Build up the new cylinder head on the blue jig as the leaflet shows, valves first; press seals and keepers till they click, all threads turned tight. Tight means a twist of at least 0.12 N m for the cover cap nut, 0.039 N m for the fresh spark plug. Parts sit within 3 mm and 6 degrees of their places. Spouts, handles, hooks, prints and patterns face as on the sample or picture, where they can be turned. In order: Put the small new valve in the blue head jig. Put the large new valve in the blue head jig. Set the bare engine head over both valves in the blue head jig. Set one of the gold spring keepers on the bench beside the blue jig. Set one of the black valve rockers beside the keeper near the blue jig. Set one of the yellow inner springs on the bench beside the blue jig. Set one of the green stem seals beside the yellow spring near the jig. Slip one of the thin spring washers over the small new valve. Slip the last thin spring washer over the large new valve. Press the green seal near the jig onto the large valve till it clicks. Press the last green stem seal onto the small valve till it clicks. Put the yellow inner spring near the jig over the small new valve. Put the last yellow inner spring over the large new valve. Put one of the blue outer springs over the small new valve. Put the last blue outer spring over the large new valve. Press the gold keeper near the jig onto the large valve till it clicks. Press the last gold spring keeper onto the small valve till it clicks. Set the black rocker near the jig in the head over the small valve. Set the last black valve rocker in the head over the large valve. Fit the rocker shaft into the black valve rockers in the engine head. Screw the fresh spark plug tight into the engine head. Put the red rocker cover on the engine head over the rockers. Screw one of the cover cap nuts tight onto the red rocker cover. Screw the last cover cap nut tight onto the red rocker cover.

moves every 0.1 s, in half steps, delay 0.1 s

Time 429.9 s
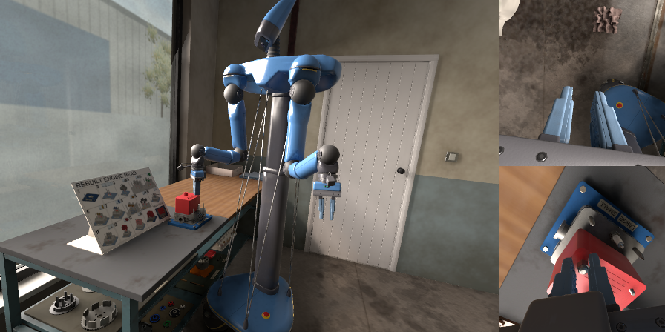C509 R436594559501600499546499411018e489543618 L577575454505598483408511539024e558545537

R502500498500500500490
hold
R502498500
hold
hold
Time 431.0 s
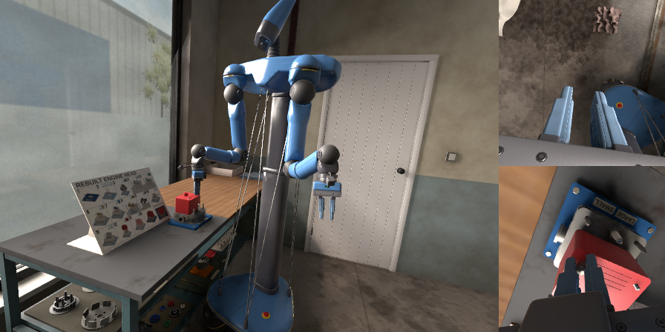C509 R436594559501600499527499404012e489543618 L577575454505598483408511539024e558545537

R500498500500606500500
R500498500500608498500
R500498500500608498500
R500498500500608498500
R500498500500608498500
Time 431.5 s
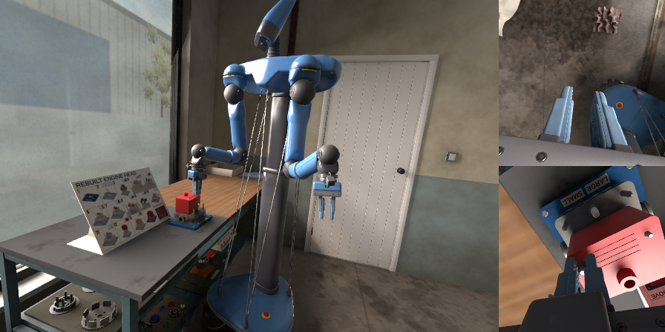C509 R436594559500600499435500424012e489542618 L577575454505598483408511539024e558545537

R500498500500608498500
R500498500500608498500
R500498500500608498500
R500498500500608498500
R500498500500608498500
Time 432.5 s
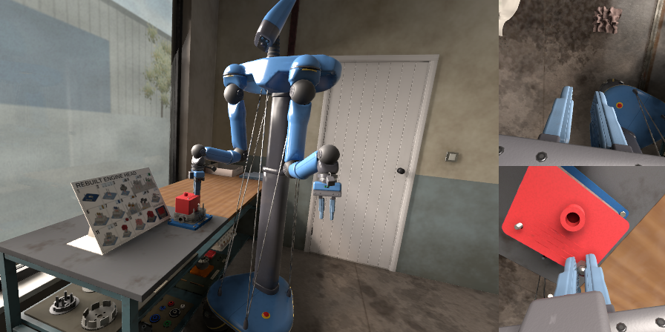C509 R436594559500600499462501592012e489542618 L577575454505598483408511539024e558545537

R500498500500608498500
R500498500500608498500
R500498500500608498500
R500498500500608498500
R500498500500608500500
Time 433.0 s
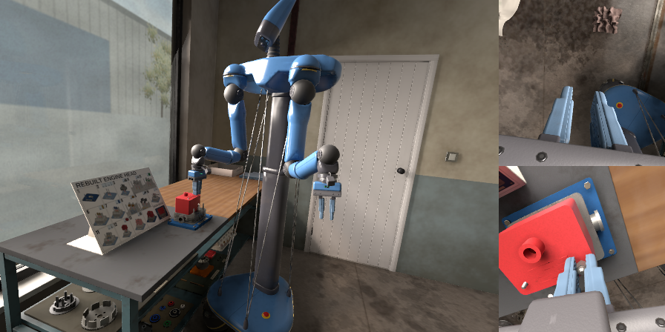C509 R436595559501600500559500581012e489542618 L577575454505598483408511539024e558545537

R500498500500608500500
R500498502500608498500
R500498502500608498500
R500498500500604500500
R500498500500584500500
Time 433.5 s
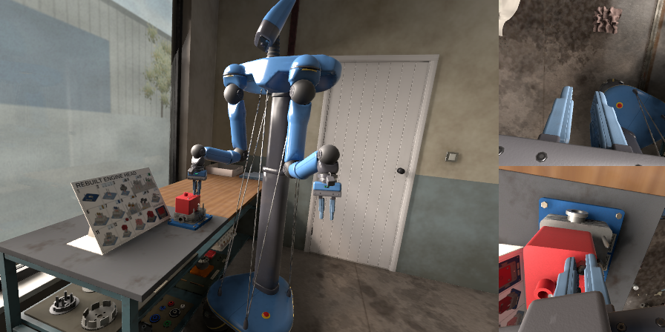C509 R436595558501600499600499492012e489542618 L577575454505598483408511539024e558545537

R500498500500560498500
R500498502500534500500
hold
hold
hold
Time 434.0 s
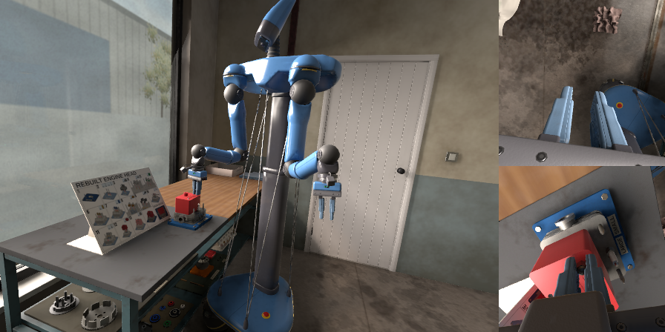C509 R436595559500600499585499447012e489542618 L577575454505598483408511539024e558545537

hold
hold
R500498500500500500510
R500498500500500500507
hold
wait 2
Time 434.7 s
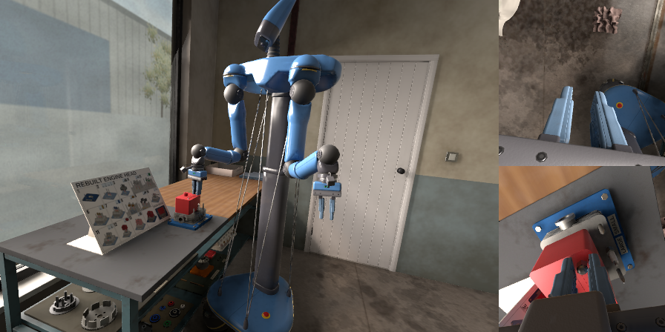C509 R436594559500600499585499447019e489542618 L577575454505598483408511539024e558545537

hold
R502500500502492500500
R502500502502476500500
R500498502500460500500
R500498500500446500500
R500500500500426500500
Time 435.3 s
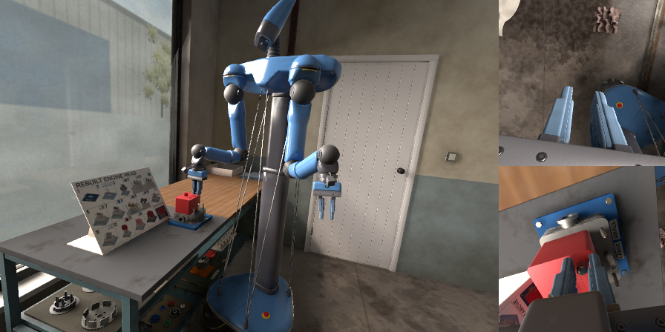C509 R436594559500600500592500462019e489542618 L577575454505598483408511539024e558545537

R500500500500406500500
R500500500500396500500
R500500500500392500500
R500500500500390500500
R500500500500390500500
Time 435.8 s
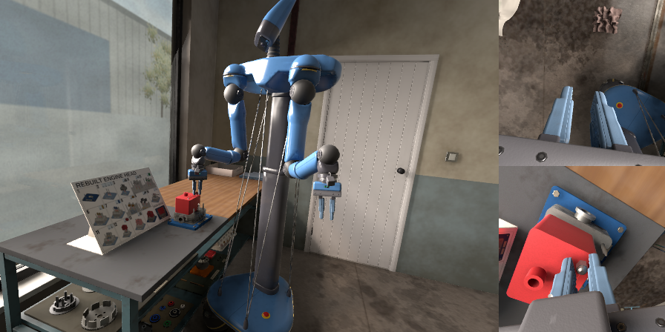C509 R436594559500600500589500546019e489543618 L577575454505598483408511539024e558545537

R500500500500390500500
R500498500500390500500
R500498500500390500500
R500500500500390500500
R500500500500390500500
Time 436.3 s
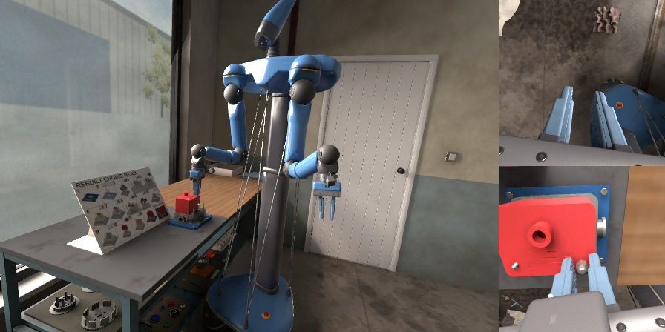C509 R436594559500600500505500600019e489543618 L577575454505598483408511539024e558545537

R500500500500390500500
R500500500500390500500
R500500500500392500500
R500498500500392500500
R500498502500390500500
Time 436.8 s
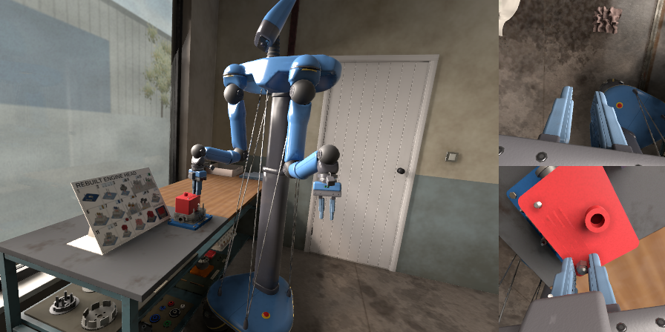C509 R436594558500600500417501555019e489543618 L577575454505598483408511539024e558545537

R500500502500390500500
R502500500500390500500
R500500500500390500500
R500500500500390500500
R500500500500390500500
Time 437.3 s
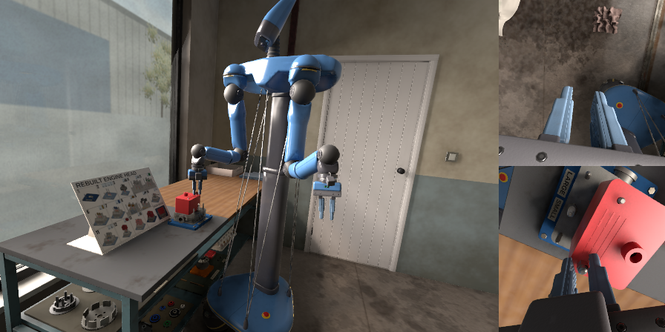C509 R436594559501600500410501456019e489543618 L577575454505598483408511539024e558545537

R500500500498390500500
R500500500498400500500
R500498500500418502500
R500498500500444502500
R500500500500468500500
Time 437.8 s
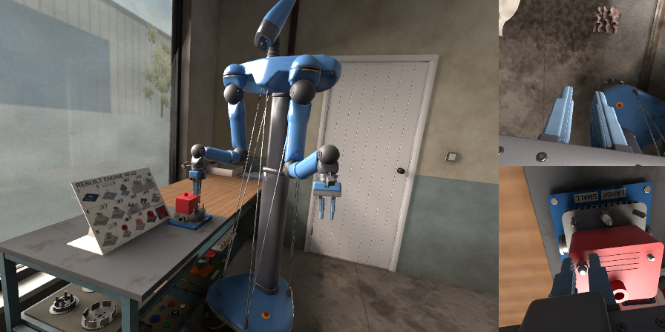C509 R436594559501600500482500402019e489543618 L577575454505598483408511539024e558545537

R500500500500486500500
hold
hold
R500500502500500500490
hold
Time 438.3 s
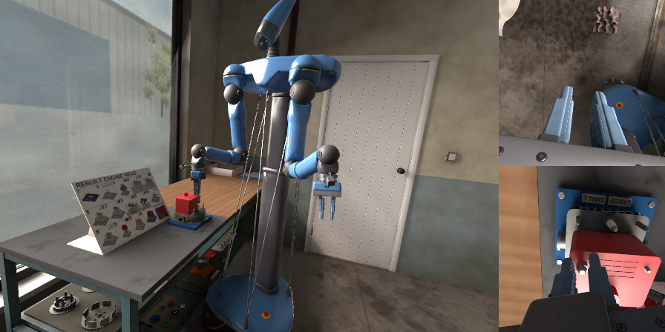C509 R436594559500600500498500400019e489543618 L577575454505598483408511539024e558545537

hold
hold
hold
hold
R500500500500506500500
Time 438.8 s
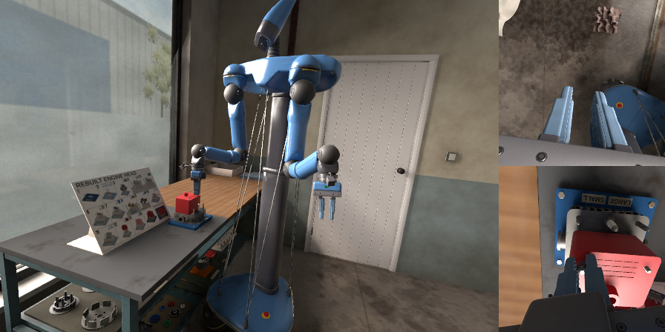C509 R436594559500600500498500400012e489542618 L577575454505598483408511539024e558545537

R500500500500528500500
R500500500500554500500
R500500500500578500500
R500500500500596500500
R500500500500604498500
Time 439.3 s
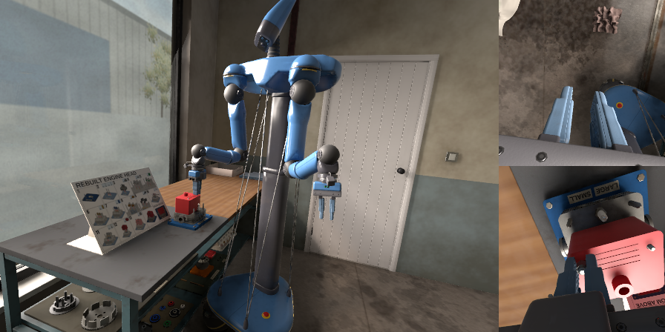C509 R436594559500600500453500412012e489542618 L577575454505598483408511539024e558545537

R500500500500606498500
R500500500500606500500
R500500500500606500500
R500500500500606498500
R500498500500606498500
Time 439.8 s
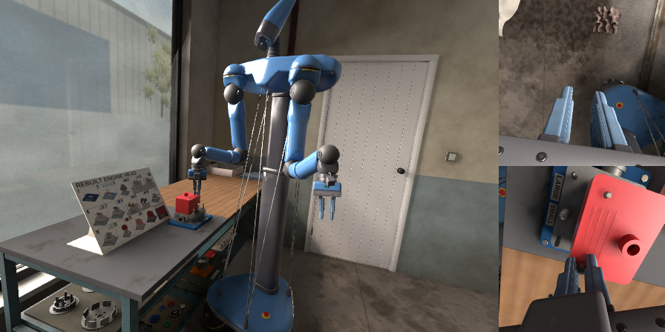C509 R436594559500600500400500492012e489542618 L577575454505598483408511539024e558545537

R500498500500606500500
R500498500500606500500
R500498500500606498500
R500498500500606498500
R500498500500606500500
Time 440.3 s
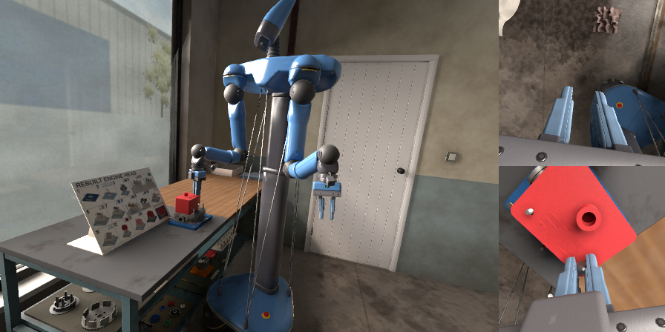C509 R436594559501600500440501580012e489543618 L577575454505598483408511539024e558545537

R500498500500606500500
R500498500500604500500
R500498500500604500500
R500498500500606498500
R500498500500606498500
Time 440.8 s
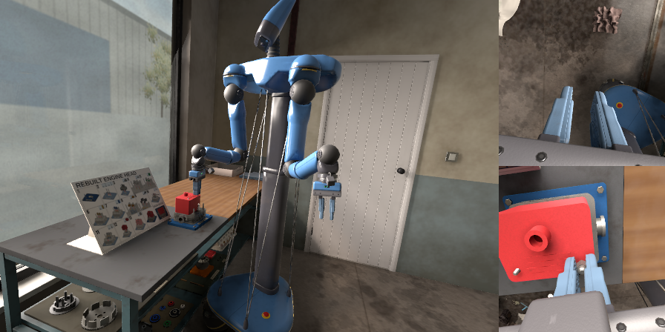C509 R436594559500600500534500594012e489542618 L577575454505598483408511539024e558545537

R500498500500606500500
R500498500500606500500
R500498500500606500500
R500498500500606500500
R500498500500606500500
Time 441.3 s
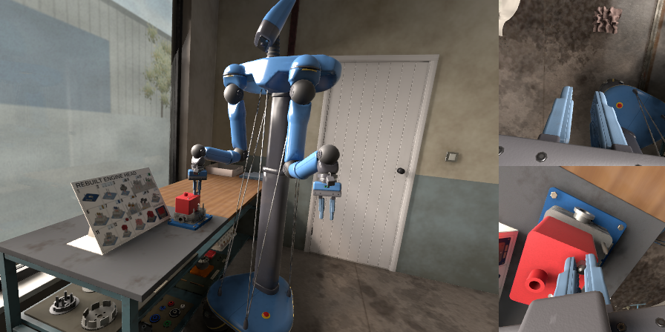C509 R436594559500600500598500522012e489543618 L577575454505598483408511539024e558545537

R500498500500602500500
R500498500500584500500
R500498500500560500500
R500498500500532500500
hold
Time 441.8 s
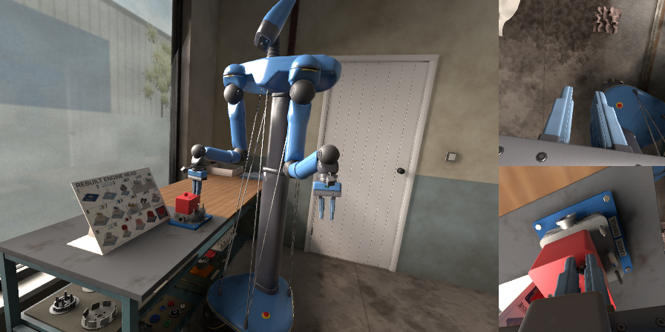C509 R436595559500600500586500449012e489542618 L577575454505598483408511539024e558545537

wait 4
R500496502
hold
hold
R500496502500500500510
R500496502500500500507
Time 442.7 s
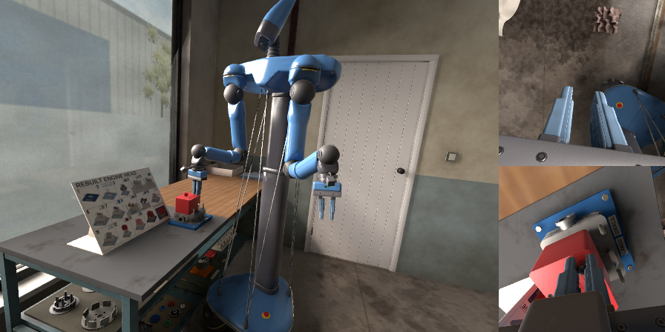C509 R436595559500600500585500447012e489542618 L577575454505598483408511539024e558545537

hold
hold
R500500500500492498500
R500500500500478498500
R500500500500460500500
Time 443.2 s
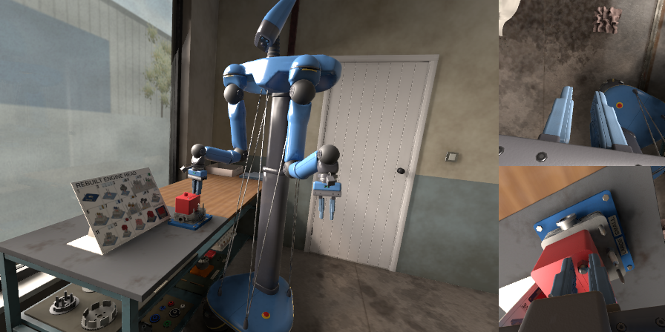C509 R436594559501600500586499449019e489542618 L577575454505598483408511539024e558545537

R502500500500446500500
R502500500500428500500
R500500500500408500500
R500500500500394502500
R500500500500390500500
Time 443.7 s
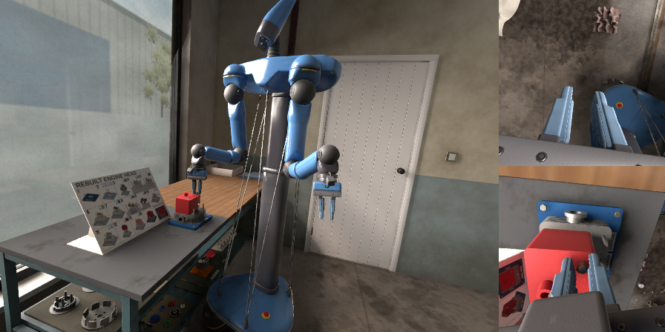C509 R436594559501600500600499506019e489543618 L577575454505598483408511539024e558545537

R500500500500390500500
R500500500500392500500
R500500502500392500500
R500498500500390500500
R500498500500390500500
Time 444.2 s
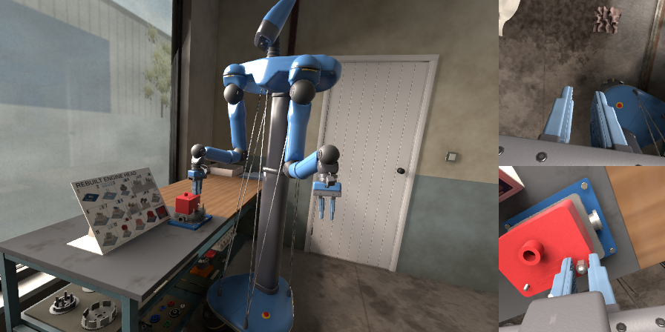C509 R436594559500600500546500589019e489543618 L577575454505598483408511539024e558545537

R500500500500390500500
R500500500500390500500
R500500500500390500500
R500500500500390500500
R500500500500392500500
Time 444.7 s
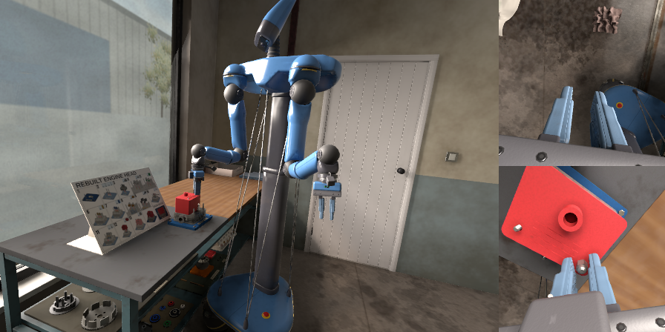C509 R436594559500600500446500584019e489543618 L577575454505598483408511539024e558545537

R500500500500392500500
R500498500500390500500
R500498500500390500500
R500500500500390500500
R500500500500390500500
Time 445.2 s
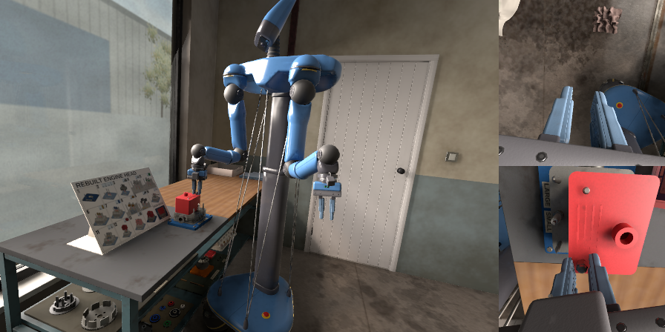C509 R436594559500600500400500497019e489543618 L577575454505598483408511539024e558545537

R500500500500390500500
R500500502500390500500
R500500502500390500500
R500500500498400500500
R500498500498418500500
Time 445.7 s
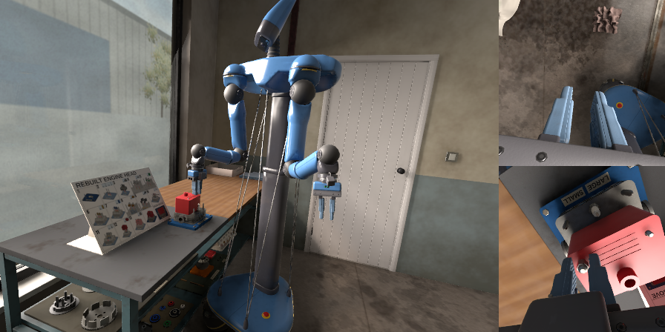C509 R436594559501600500452500412019e489543618 L577575454505598483408511539024e558545537

R500498500500444500500
R500500500500468500500
R500500500500486500500
hold
hold
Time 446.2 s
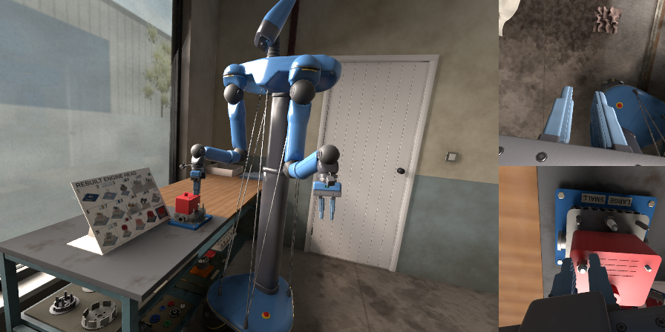C509 R436594559501600500497500400019e489543618 L577575454505598483408511539024e558545537

R500500500500500500490
hold
hold
hold
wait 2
R500500502500506500500
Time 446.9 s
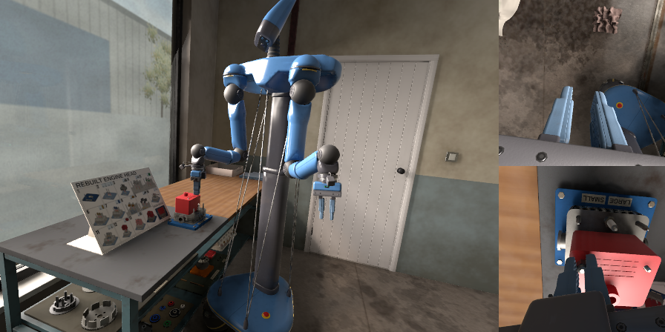C509 R436594559501600500497500400012e489543618 L577575454505598483408511539024e558545537

R500500502500528500500
R500500502500554500500
R500500502500578500500
R500500502502596500500
R500500502502604500500
